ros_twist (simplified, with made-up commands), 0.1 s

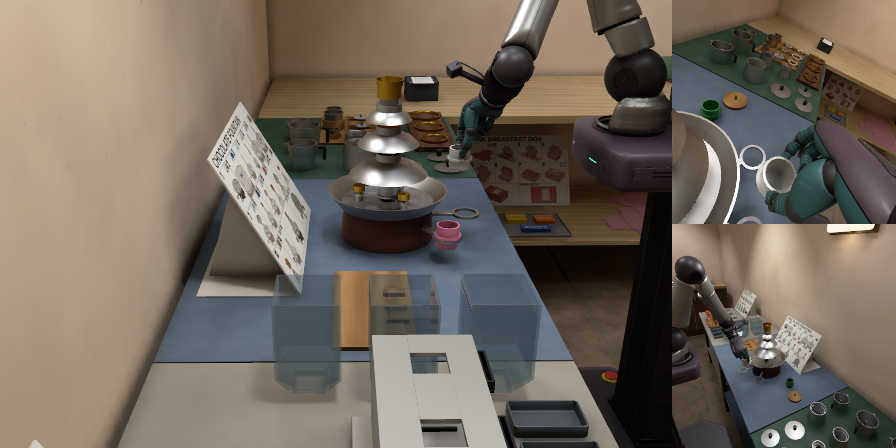R 386 -68 181, 26 -1 -96, -3 -100 1, 25, tips 15 19 124, 16 72 125, 6 45 63, -10 43 56, -22 42 51. Base. Camera 685 1435 642, -2 -92 -39, -100 2 -1

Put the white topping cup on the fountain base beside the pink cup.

twist: {linear: {x: 0.005, y: 0.112, z: -0.129}, angular: {x: 0.00, y: 0.00, z: 0.00}}
gripper: {position: 0.009}
thumb: {thumb_x: 0.000, thumb_y: 0.000, thumb_z: 0.000}
index: {index_x: 0.000, index_y: 0.000, index_z: 0.000}
middle: {middle_x: 0.000, middle_y: 0.000, middle_z: 0.000}
ring: {ring_x: 0.000, ring_y: 0.000, ring_z: 0.000}
little: {little_x: 0.000, little_y: 0.000, little_z: 0.000}
cmd_vel: {linear: {x: 0.000, y: 0.000}, angular: {z: 0.00}}
